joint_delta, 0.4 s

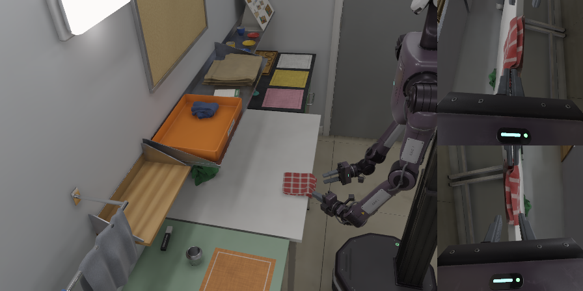R joints -16 3 -20 48 -5 48 -93, 356 -67 2, 90 40 -16, 18 0 98, 31. L joints 0 6 -14 33 -40 45 -112, 397 64 10, 75 -65 -14, -18 0 -98, 2. Torso joints 944. Base. Camera 368 1442 1324, 27 -76 -59, -96 -27 -8

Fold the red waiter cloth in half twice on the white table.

R499500500500500501500500 L423489570633494411510498 B500500500
